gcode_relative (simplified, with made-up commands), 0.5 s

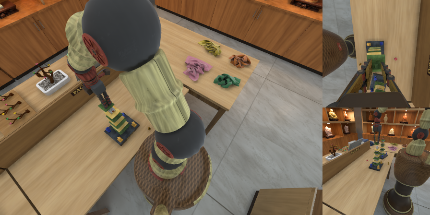R 453 -116 1163, 0 1 -100, 98 -20 0, 27. Base. Camera 3 130 1832, 21 -45 -87, -90 -43 0

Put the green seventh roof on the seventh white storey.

G91 G1 X-6.9 Y-2.0 Z-19.9 A0.0 B0.0 C0.0 S18.6
